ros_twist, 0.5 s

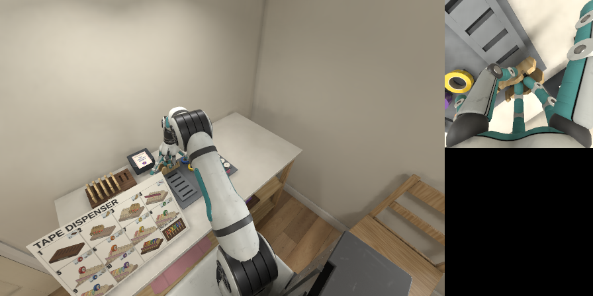R 699 -104 857, 0 26 -97, 100 -1 0, 17, tips 0 -17 146, 113 -36 129, 10 14 146, -10 13 146, -112 -37 130. Base. Camera 5 130 1599, 54 -50 -68, -67 -74 0

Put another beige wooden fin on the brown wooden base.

twist: {linear: {x: 0.000, y: 0.000, z: -0.002}, angular: {x: 0.00, y: 0.00, z: 0.00}}
gripper: {position: 0.008}
thumb: {thumb_x: 0.000, thumb_y: 0.008, thumb_z: 0.000}
index: {index_x: 0.000, index_y: 0.000, index_z: 0.000}
middle: {middle_x: -0.006, middle_y: -0.008, middle_z: 0.000}
ring: {ring_x: 0.004, ring_y: -0.006, ring_z: 0.000}
little: {little_x: 0.000, little_y: 0.000, little_z: 0.000}
cmd_vel: {linear: {x: 0.000, y: 0.000}, angular: {z: 0.000}}
